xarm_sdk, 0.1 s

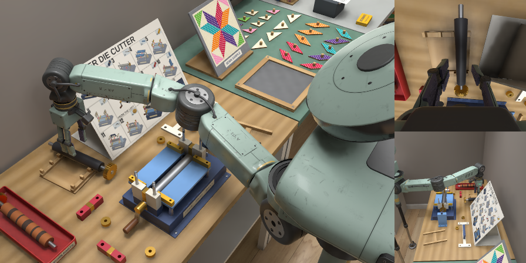R 891 55 99, 0 1 -100, 10 -100 0, 50. Base. Camera 58 607 1022, 42 -60 -68, -81 -58 1
arm.set_servo_cartesian([890.6, 54.9, 98.5, -179.7, -0.2, 5.5])
arm.set_gripper_position(354)
base.move(0.0, 0.0, 0.0)

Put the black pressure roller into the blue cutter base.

arm.set_servo_cartesian([890.7, 51.3, 88.5, -180.0, -0.2, 5.5])
base.move(-0.1, -0.1, 0.0)
